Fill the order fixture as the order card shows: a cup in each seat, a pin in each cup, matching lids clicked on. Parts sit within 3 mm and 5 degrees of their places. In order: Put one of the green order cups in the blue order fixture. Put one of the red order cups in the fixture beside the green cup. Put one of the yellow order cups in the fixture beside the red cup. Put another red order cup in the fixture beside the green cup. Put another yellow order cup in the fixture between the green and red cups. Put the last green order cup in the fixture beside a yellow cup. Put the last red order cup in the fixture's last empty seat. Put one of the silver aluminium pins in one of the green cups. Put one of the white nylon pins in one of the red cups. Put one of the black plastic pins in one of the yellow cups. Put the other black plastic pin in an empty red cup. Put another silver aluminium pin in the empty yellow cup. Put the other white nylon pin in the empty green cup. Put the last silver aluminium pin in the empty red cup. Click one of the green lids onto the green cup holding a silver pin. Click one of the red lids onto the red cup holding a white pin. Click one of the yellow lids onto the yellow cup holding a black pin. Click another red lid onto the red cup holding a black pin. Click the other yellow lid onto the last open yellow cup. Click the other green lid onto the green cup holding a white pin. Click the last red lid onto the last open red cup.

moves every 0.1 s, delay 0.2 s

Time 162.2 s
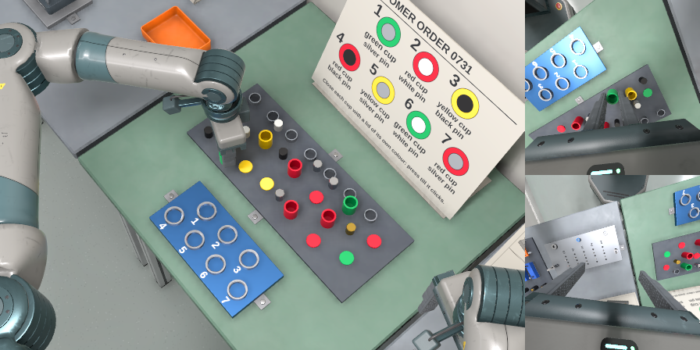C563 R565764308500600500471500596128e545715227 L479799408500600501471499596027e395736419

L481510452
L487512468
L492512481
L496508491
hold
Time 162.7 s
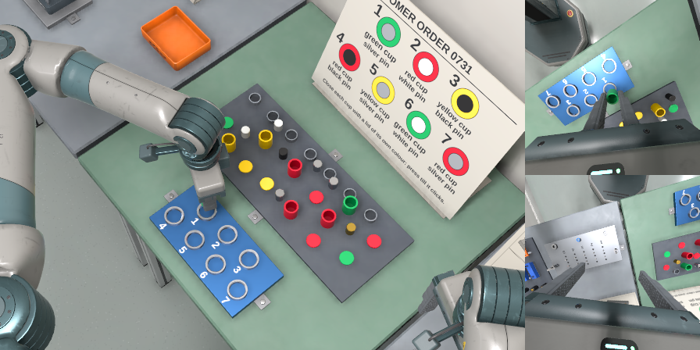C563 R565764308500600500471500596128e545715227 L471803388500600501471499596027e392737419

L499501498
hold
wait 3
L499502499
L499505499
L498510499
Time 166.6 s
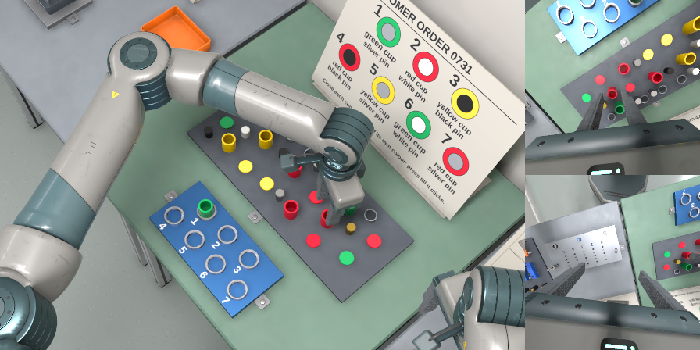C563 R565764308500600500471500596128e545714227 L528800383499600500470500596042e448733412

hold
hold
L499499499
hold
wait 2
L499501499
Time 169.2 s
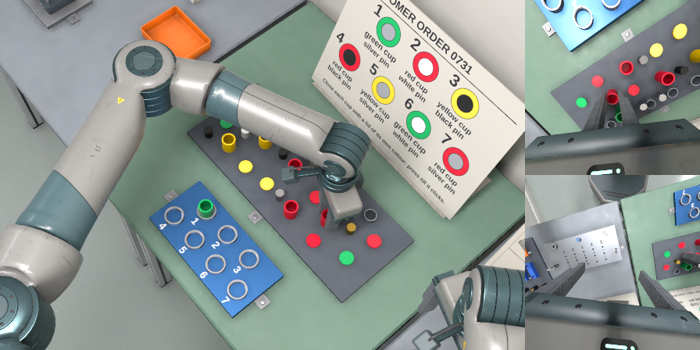C563 R565764308500600500471500596128e545714227 L529810383500600500471500596027e449738412

L473466494e480484507
L454471491
L439481489
L430491487
L427496487
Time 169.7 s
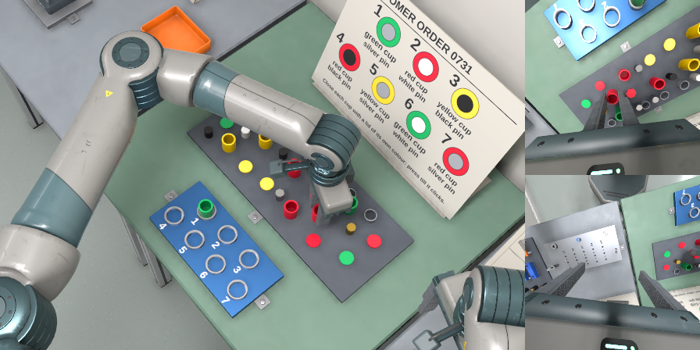C563 R565764308500600500471500596128e545715227 L522801381500600500470500596027e443734414

L427499487
L430501487
L439505489
L451509490
L468512493
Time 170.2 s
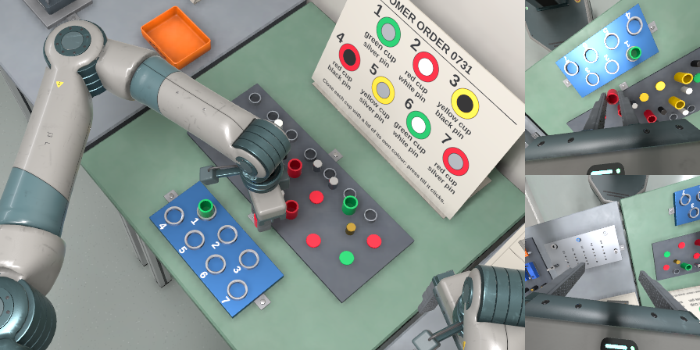C563 R565764308500600500471500596128e545715228 L494800377501600500471500596027e420735419

L482512496
L491509497
L496504498
hold
hold
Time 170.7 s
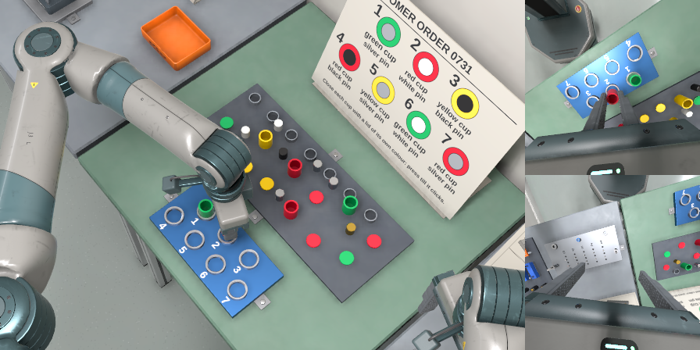C563 R565764308500600500471500596128e545715227 L481804375500600500471500596027e409737420

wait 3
L499502499
L499505499
L499510499e501500499
L499512499
L499511499
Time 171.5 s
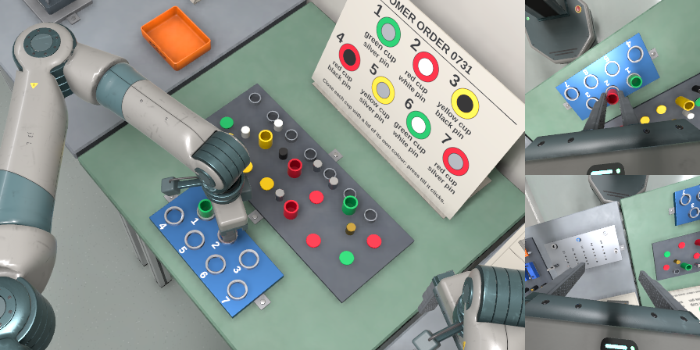C563 R565764308500600500471500596128e545715228 L481805375500600500470500596027e409737420

L499508499
hold
hold
L500500499
hold
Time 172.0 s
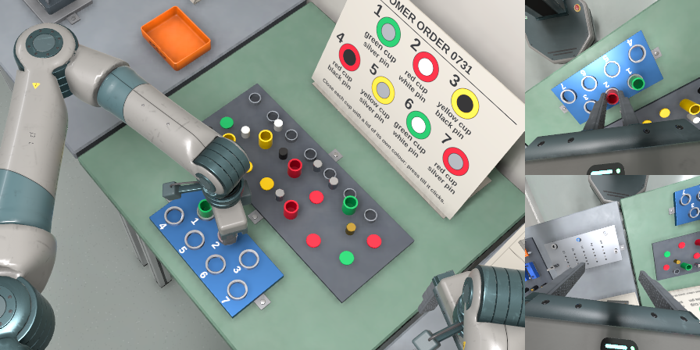C563 R565764308500600500471500596128e545714227 L481809375500600500471500596027e409737420

hold
L500499499500500500512
hold
L499499499
hold
L499495498
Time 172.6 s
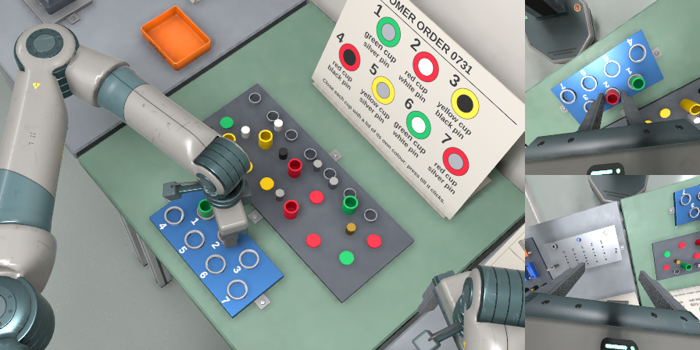C563 R565764308500600500471500596128e545715227 L481810375500600500471500596039e409738420

L499490499
L500478499
L500464501
L499460513501500500503
L499467533
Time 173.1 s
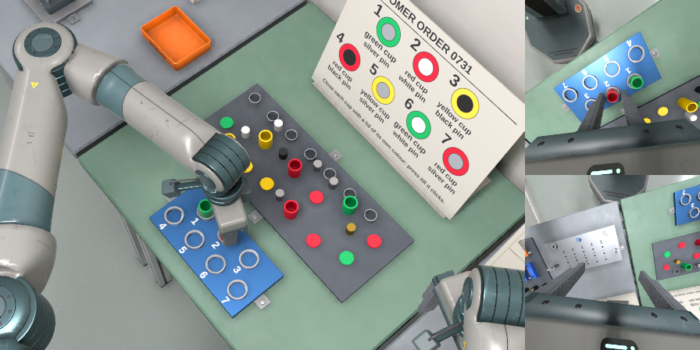C563 R565764308500600500471500596128e545714227 L481806375500600500471500596039e409737420

L499480552500500500500
L499490564
L498496569
L498498571
L498500570
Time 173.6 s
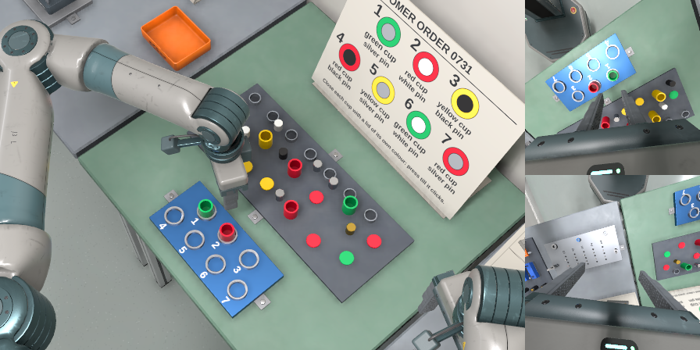C563 R565764308500600500471500596128e545714227 L481796391500600499470501596042e402735420

L499503567
L499509558
L499515545
L499518530
L499517516
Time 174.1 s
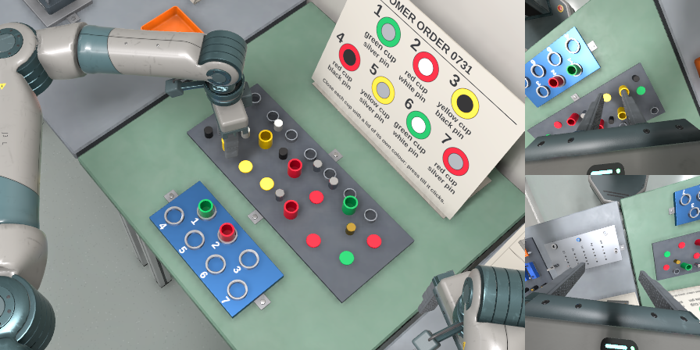C563 R565764308500600500471500596128e545715227 L481797418500600498470501596042e396736419

L499512507
L499507502
hold
hold
hold
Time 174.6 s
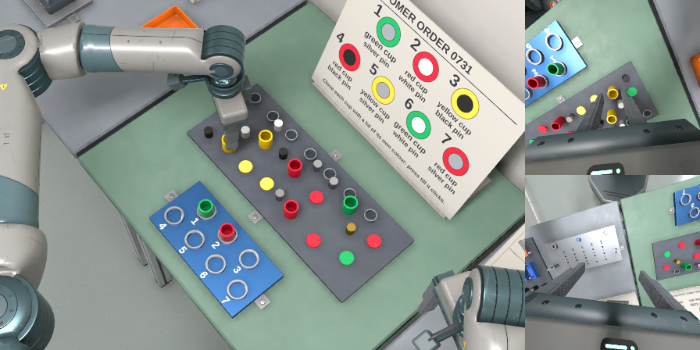C563 R565764308500600500471500596128e545715227 L480803424500600499470500596042e395737419

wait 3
L500501499
L500504499
L500510499
L499514499
L499515499
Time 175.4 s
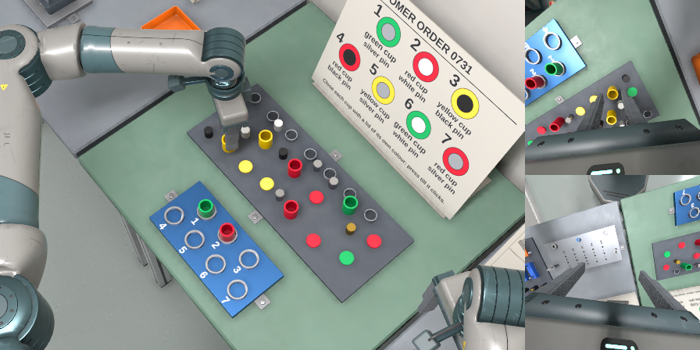C563 R565764308500600500471500596128e545715227 L481804424500600500470500596042e395738419

L499513499
L499508499
L500504499
hold
hold
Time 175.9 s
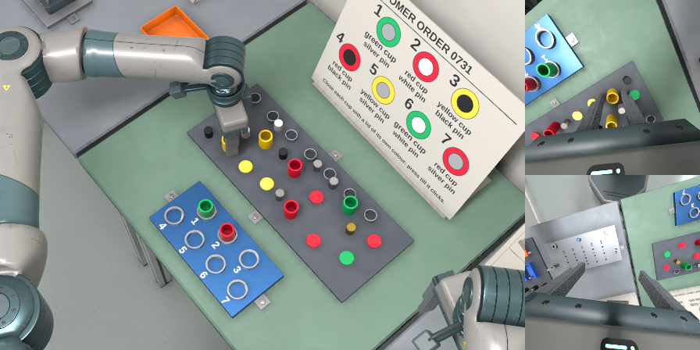C563 R565764308500600500471500596128e545715227 L480810424500600500470500596042e395739419

L499499499
L499499499500500500477
hold
hold
hold
hold
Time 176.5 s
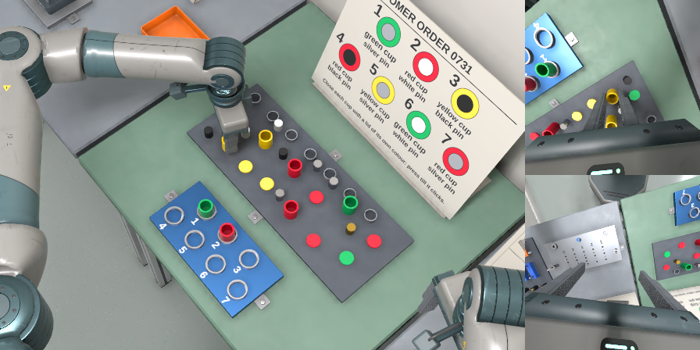C563 R565764308500600500471500596128e545715227 L480810424500600500470500596027e395739419

hold
L499493499
L500486497501501500500
L501475490501503500500
Re499501503 L503467479500504500500e506492501
L506469463500506500500
L508477448500507500500
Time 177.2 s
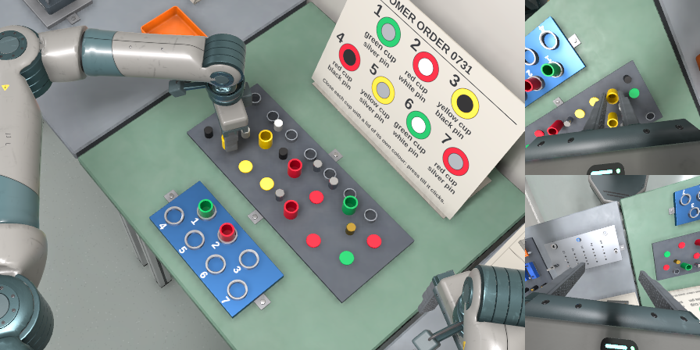C563 R565764308500600500471500596128e545715227 L481806423500600500472500596027e395738419

L510487438500508500500
L510494433499508500500
L511497431499508500500
L510499430499508500500
L511499430499508500500e539495500
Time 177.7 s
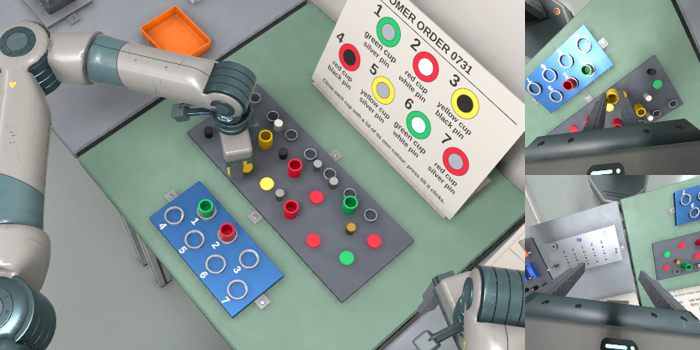C563 R565764308500600500471500596128e545714227 L485799401500600501482499598027e400736420

L511499430499508500500e543492499
L510500433499507500500e546492497
L509502439499507500500e545495496
L507506450499506500500e540500495
R499499499 L505511462499505501500
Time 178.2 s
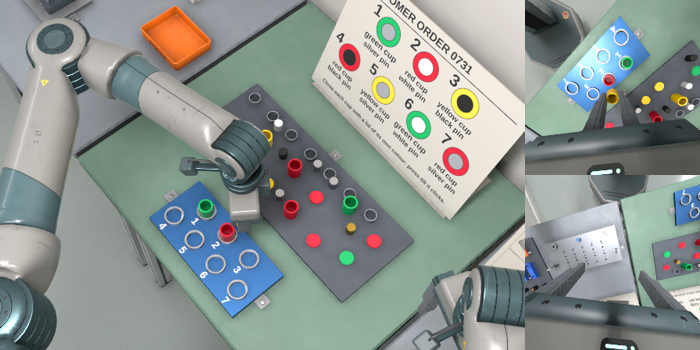C563 R565764308500600500471500596128e545715227 L489799374500600501492499600027e416734420

L503513477
L501512488
L500508495
L499504497500500499500
hold
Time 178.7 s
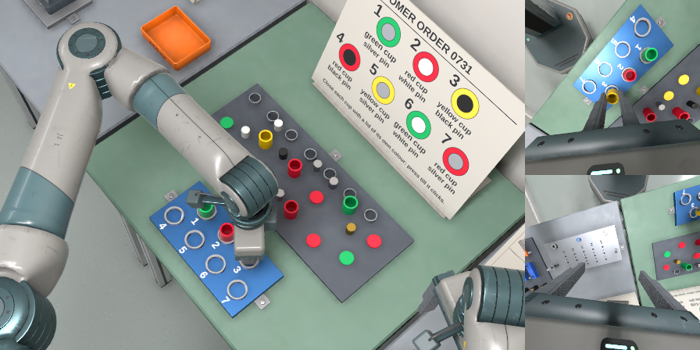C563 R565764308500600500471500596128e545714228 L491804363499600500497500600027e427734418

hold
hold
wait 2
L500501499
L500505499
L500509499
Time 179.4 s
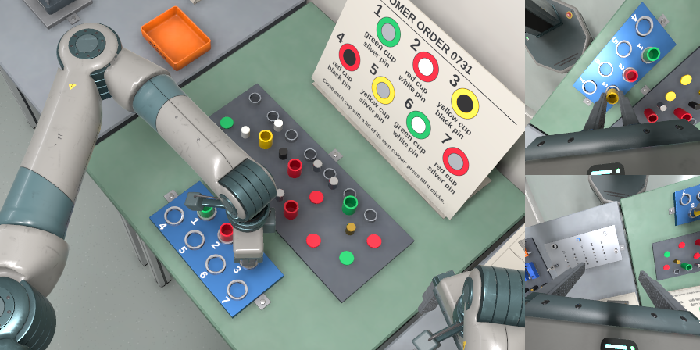C563 R565764308500600500471500596128e545715228 L491804362500600500497500600027e427735418

L499512499
L499511499
L499508499
hold
hold
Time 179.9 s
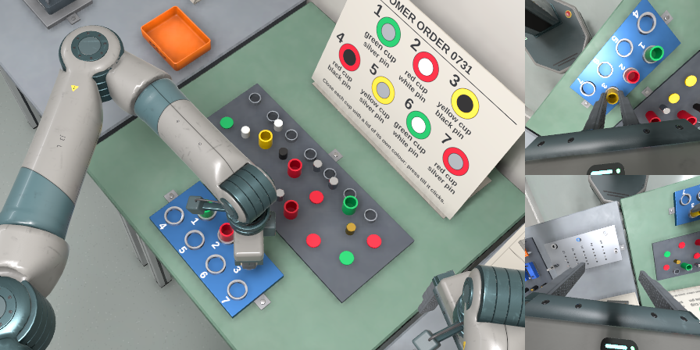C563 R565764308500600500471500596128e545715228 L491809363500600500497500600027e427737418

hold
hold
L500499499500500500512
hold
hold
hold
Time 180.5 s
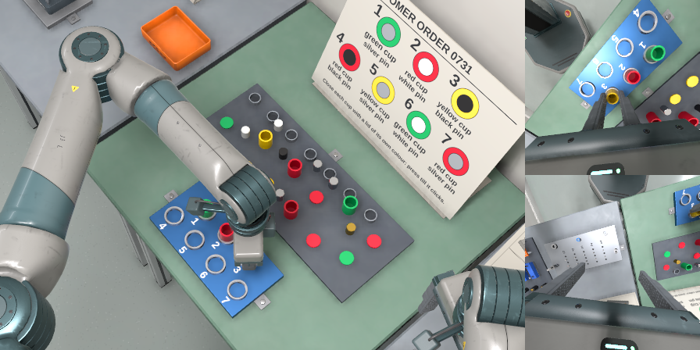C563 R565764308500600500471500596128e545715228 L491809363500600500497500600039e427737418

L499496498
L499491498
L500480499
L500466501500502500500
L504458509500503500503
L511456523500505500500
